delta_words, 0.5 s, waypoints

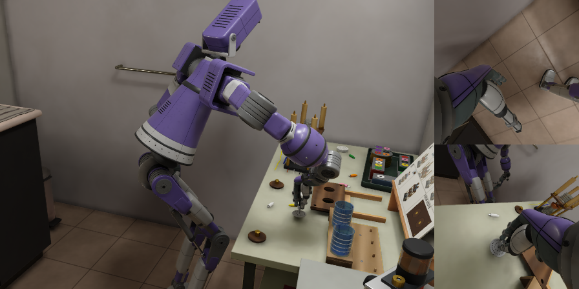R 324 688 1218, 0 100 0, -32 0 95, 5, tips 14 35 124, 25 56 126, 7 55 125, -10 41 57. L -199 1027 1923, -25 59 -76, -7 -80 -60, 96, tips 15 12 123, 21 -106 124, 4 -106 125, -13 -107 122. Base. Camera 1512, 2 37 93, 100 -5 0

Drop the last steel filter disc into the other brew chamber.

R left 4 up 68 away 84 cw 5 close 5t502513496i497491497m499496498r500501499 L right 0 B500500500
